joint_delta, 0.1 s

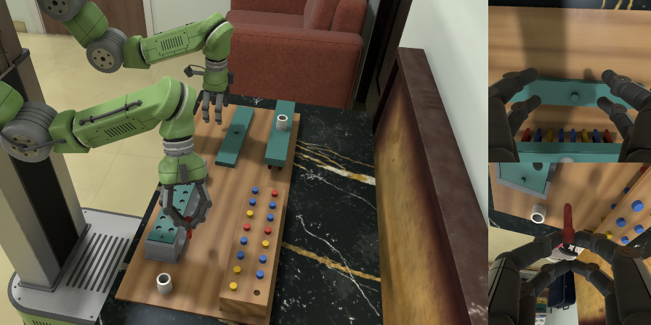R joints -9 -20 51 84 106 133 107, 475 -243 885, 19 -39 -90, 91 41 1, 11, tips 18 -14 146, 18 13 146, -18 7 143, -18 -7 144. L joints 4 -14 33 93 120 147 26, 426 223 823, 0 0 -100, 0 100 0, 71, tips 18 43 146, 18 -43 146, -18 -43 146, -18 43 146. Torso joints 717. Base. Camera 668 -792 1597, -11 72 -69, 98 18 4

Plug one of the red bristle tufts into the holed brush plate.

R454425516549475527525489t500506498i500491497m500498499r500502499 L500503491501508490508501t500501500i500500500m500499500r500500500 T503 B500500500
